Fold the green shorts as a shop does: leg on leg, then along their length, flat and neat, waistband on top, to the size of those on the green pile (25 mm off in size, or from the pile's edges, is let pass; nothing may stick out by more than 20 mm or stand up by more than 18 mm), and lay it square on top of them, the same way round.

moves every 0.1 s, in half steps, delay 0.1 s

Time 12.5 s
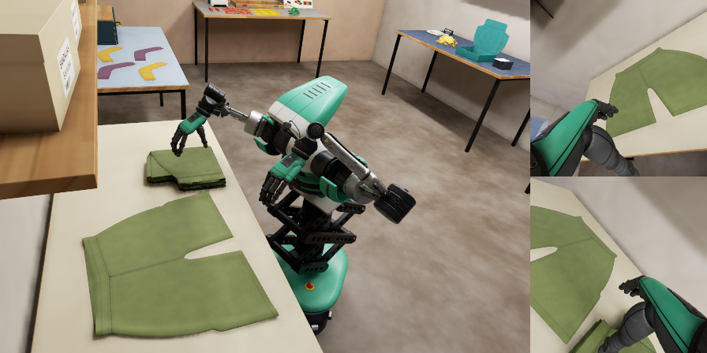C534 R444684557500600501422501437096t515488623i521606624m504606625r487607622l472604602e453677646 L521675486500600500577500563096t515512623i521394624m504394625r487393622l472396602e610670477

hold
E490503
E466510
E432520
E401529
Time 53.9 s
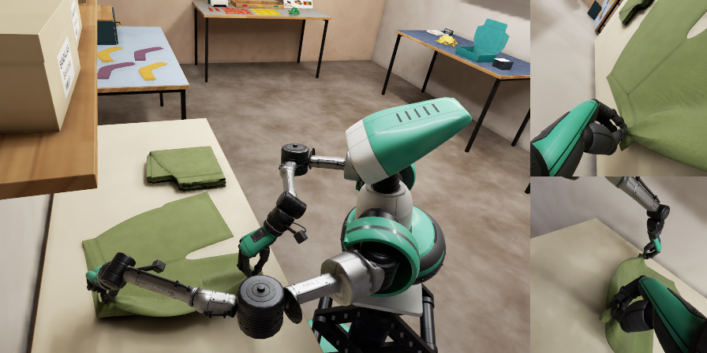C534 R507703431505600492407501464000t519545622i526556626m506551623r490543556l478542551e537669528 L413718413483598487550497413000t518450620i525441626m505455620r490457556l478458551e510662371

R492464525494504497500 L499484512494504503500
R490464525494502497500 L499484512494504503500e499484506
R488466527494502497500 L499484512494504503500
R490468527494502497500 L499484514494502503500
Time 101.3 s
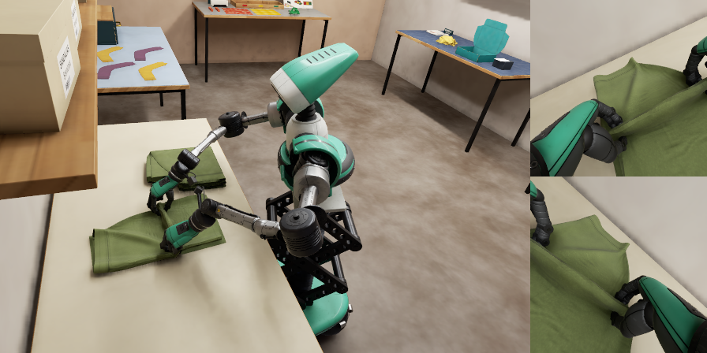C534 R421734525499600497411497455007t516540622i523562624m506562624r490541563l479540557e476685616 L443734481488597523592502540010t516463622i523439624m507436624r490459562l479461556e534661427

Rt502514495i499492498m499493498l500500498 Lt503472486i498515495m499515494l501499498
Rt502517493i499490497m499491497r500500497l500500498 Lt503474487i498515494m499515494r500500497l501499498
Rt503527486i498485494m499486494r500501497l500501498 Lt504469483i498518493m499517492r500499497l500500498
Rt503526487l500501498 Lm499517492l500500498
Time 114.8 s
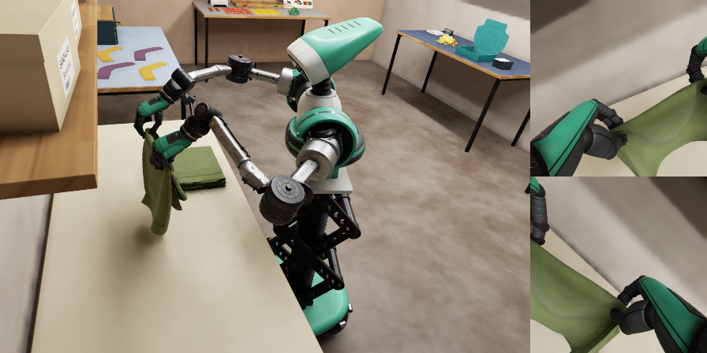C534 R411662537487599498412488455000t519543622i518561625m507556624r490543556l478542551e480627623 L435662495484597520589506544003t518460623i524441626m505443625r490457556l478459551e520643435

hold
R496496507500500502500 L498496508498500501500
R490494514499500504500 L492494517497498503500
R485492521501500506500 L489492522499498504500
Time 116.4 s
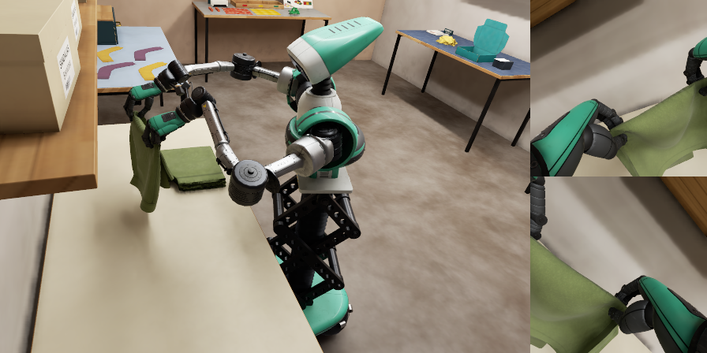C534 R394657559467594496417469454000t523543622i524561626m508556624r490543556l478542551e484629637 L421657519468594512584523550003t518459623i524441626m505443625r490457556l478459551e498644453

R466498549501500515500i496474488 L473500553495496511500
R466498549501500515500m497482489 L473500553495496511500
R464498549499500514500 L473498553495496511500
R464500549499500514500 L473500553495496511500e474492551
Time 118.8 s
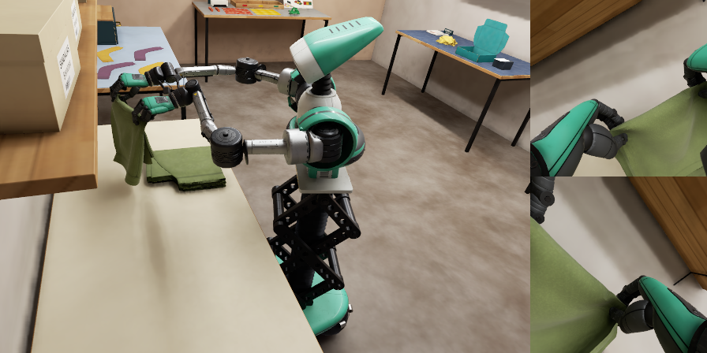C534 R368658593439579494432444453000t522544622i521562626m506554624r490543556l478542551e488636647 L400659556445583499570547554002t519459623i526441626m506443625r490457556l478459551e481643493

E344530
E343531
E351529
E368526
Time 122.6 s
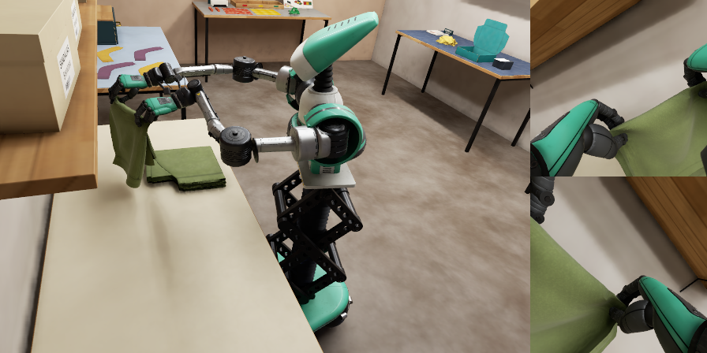C534 R368658588440579490436444448000t522544622i521562626m506554624r490543556l478542551e484636650 L403659553445583495566547559002t519459623i526441626m506443625r490457556l478459551e489643497

B490466539
B488463543
B488460547
B487457550
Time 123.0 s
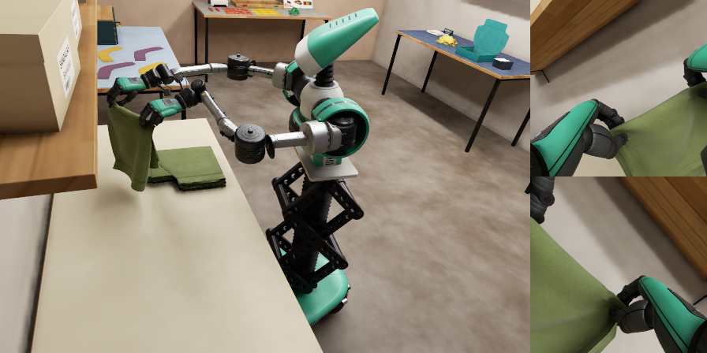C534 R369658580441579484441444442000t522544622i520562626m506554624r490543556l478542551e477636655 L407659549446583489559547565002t519459623i526441626m506443625r490457556l478459551e500643503

B487455552
Ri499473488 L500498502 B487453555
B486451558
B485449560
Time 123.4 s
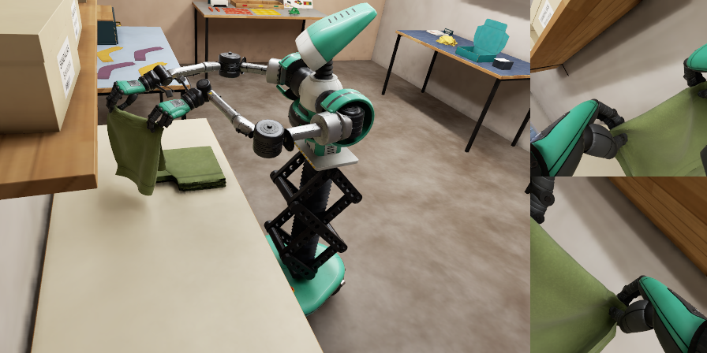C534 R372658569445579474452444432000t522545622i521562626m506554624r490543556l478542551e467636660 L415659545449583480547547575002t519459623i526441626m506443625r490457556l478459551e513643514

B485448561
B485447561
B485447562
Rm499485491 B485446563
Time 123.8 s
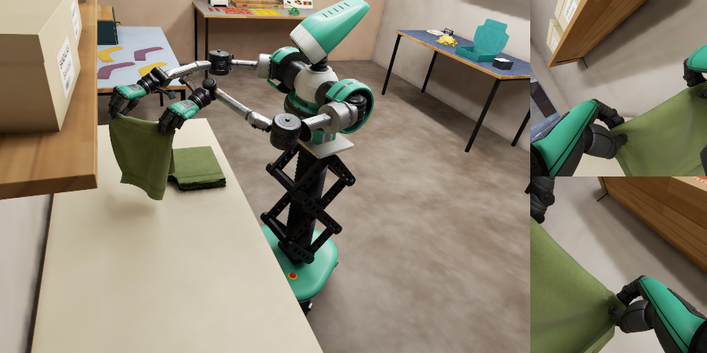C534 R378658557450579464465444425000t524545622i521562626m506553623r490543556l478542551e454636664 L425658541453583471533547582002t518459623i526441626m506443625r490457556l478459551e527642529

B485446563
B485447562
B485448561
B486448560
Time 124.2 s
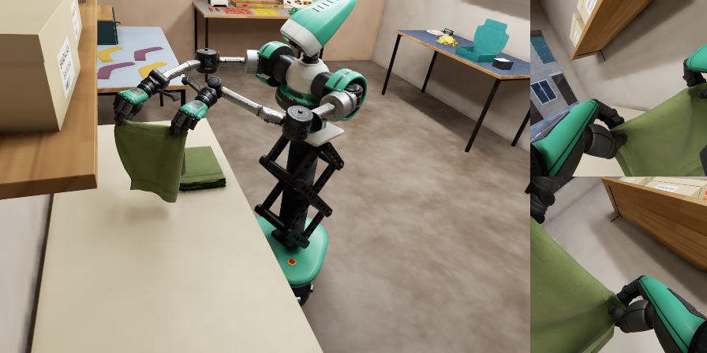C534 R386658546458579455480444420000t524545622i521562626m506552623r490543556l478542551e441636665 L435659540459583463517547587002t518459623i526441626m506443625r490457556l478459551e538643546

B486449559
B486452557
B486454555
B487456552
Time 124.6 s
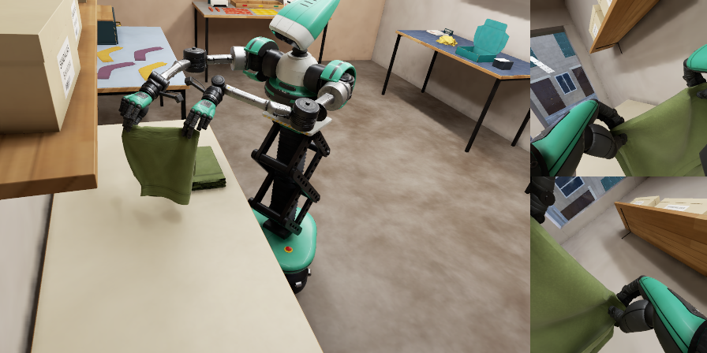C534 R395658537467579449495444417000t525545622i521562626m506552623r490543556l478542551e428636664 L445659540467583456501547588002t518459623i526441626m506443625r490457556l478459551e545643564

B488458549
B489461545
B489465541
B490468538
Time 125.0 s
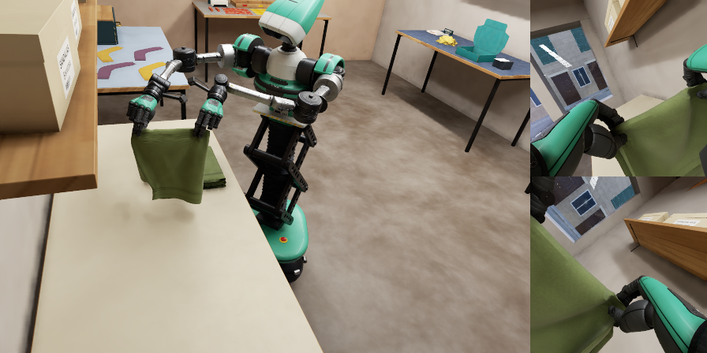C534 R404658531475579444507444417000t525545622i521562626m506551623r490543556l478542551e417636662 L453659541474583451488547587002t518459623i526441626m506443625r490457556l478459551e548643580

B491471534
B492475530
B493479525
R502498499 B494483520
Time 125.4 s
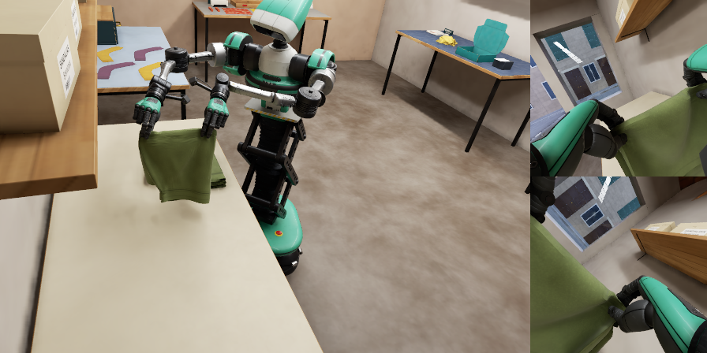C534 R410658528480579442515444419000t525545622i521562626m506551622r490543556l478542551e410636659 L458659543478583449479547586002t518459623i526441626m506443625r490457556l478459551e549643592

B496487516
Lm499521488 B497491511
B498495506
hold
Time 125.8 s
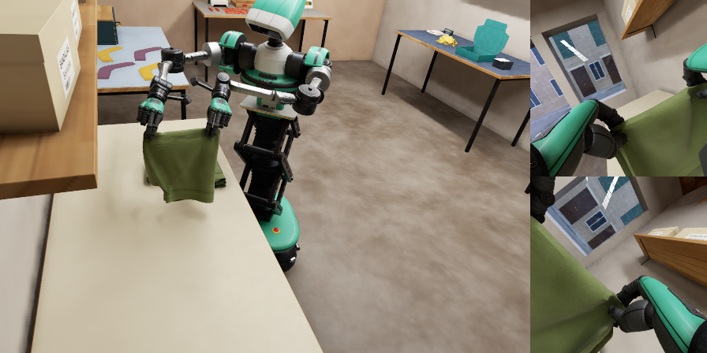C534 R415658527484579441520444420000t525545622i521562626m506551622r490543556l478542551e407636658 L461659544482583448474547584002t518459623i526441626m506443625r490457556l478459551e549642597

hold
hold
hold
hold
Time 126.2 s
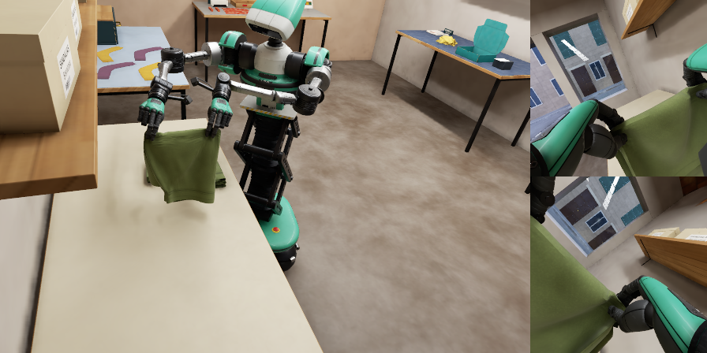C534 R415658526484579441520444420000t525545622i521562626m506551622r490543556l478542551e407636658 L461659544482583448474547584002t518459623i526441626m506443625r490457556l478459551e549642598

hold
R501498502 L501498502
hold
hold
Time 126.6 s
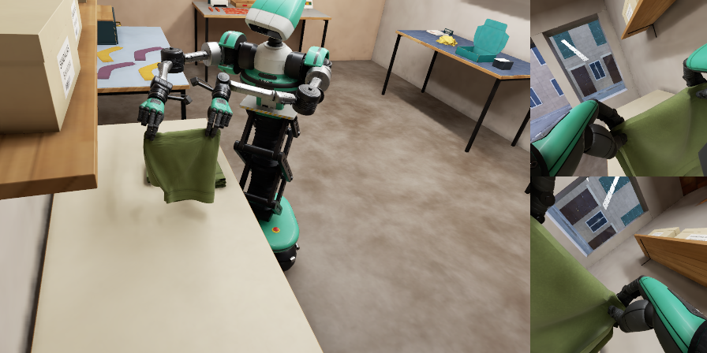C534 R415658526484579441520444420000t525545622i521562626m506551622r490543556l478542551e407636658 L461659544482583448474547584002t518459623i526441626m506443625r490457556l478459551e549642598

hold
hold
hold
hold
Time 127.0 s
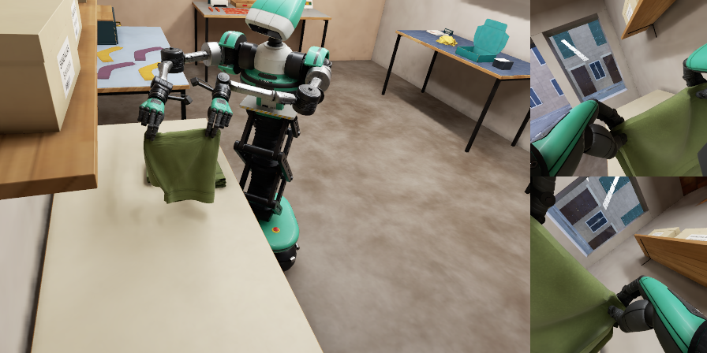C534 R415658526484579441520444420000t525545622i521562626m506551622r490543556l478542551e407636658 L461659544482583448474547584002t518459623i526441626m506443625r490457556l478459551e549643598

hold
hold
hold
hold
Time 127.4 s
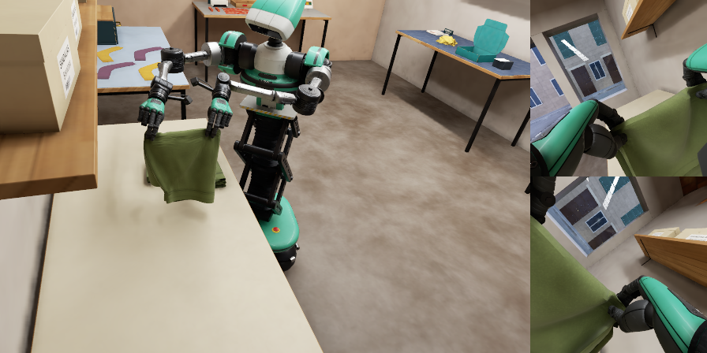C534 R415658526484579441520444420000t525545622i521562626m506551622r490543556l478542551e407636658 L461659544482583448474547584002t518459623i526441626m506443625r490457556l478459551e549643598

hold
hold
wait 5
R500504503 L500504503
R498512504e497496502 L499512506
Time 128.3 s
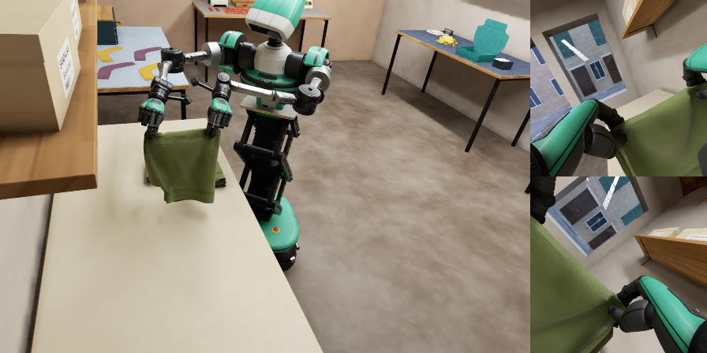C534 R415658526484579441520444420000t525545622i521562626m506551622r490543556l478542551e407636658 L461659544482583448474547584002t518459623i526441626m506443625r490457556l478459551e549643598

R498518504501500502500e498494501 L499516506
R499518506e496498505 L499518506
R499520508503502500500 L498520507497500500500
R497524510 L497524510
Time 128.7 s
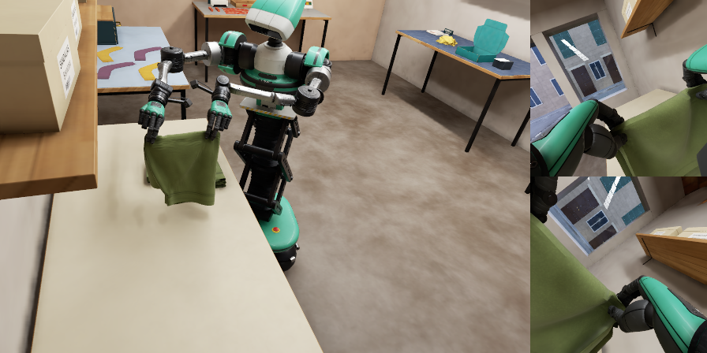C534 R415661527483579441521445419000t525545622i521562626m506551622r490543556l478542551e407635658 L461661544482583448474547584002t518459623i526441626m506443625r490457556l478459551e549644598

R497524510 L496522511
R497526512 L497524512
R495528514503500500500 L497526515
R495528514 L495526516497500500500
